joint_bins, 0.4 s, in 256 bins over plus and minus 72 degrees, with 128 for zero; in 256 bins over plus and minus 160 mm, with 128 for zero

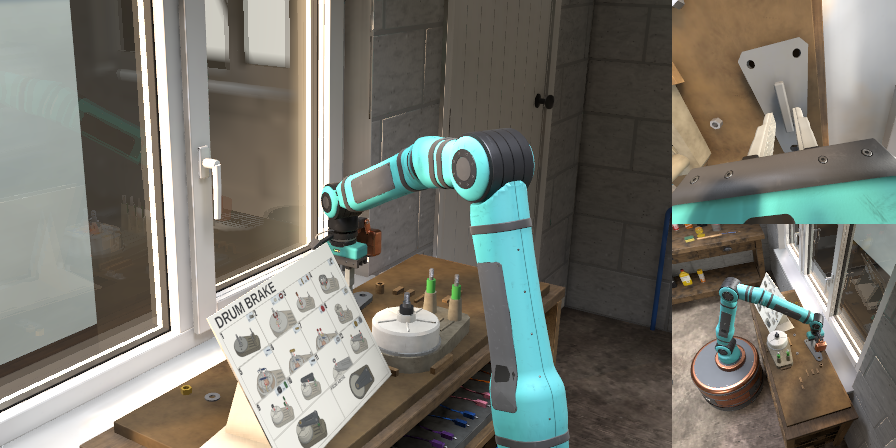R joints 25 13 102 0 64 63, 690 -300 787, 0 0 -100, 100 2 0, 26. Base. Camera -387 1252 1564, 55 -78 -31, -82 -58 1

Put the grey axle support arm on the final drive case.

128 130 131 128 124 129 60 128 128 128
